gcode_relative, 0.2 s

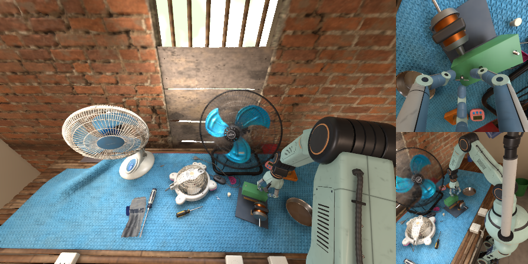R 455 -172 858, 0 0 -100, 98 21 0, 32, tips 0 -22 147, 23 12 147, -20 11 146. Base. Camera 57 211 1569, 80 1 -60, 1 -100 0

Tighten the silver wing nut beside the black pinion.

G91 G1 X0.0 Y0.0 Z0.0 A0.0 B0.0 C23.5 S29.4
